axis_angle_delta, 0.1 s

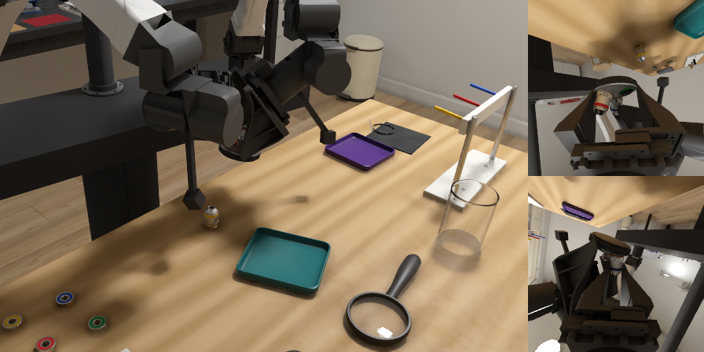R 381 19 129, -42 85 -32, -86 -49 -18, 21. L 391 42 101, -26 -77 -58, 92 -39 10, 69. Camera 982 -435 510, -63 57 -52, 64 77 6

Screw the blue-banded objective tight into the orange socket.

right position: 0.2 0.0 -0.4; rotation: 0.06 0.12 -0.99 8.3; gripper: 1.8
left position: 0.0 0.1 -0.5; rotation: -0.13 -0.03 0.99 9.5; gripper: 5.9
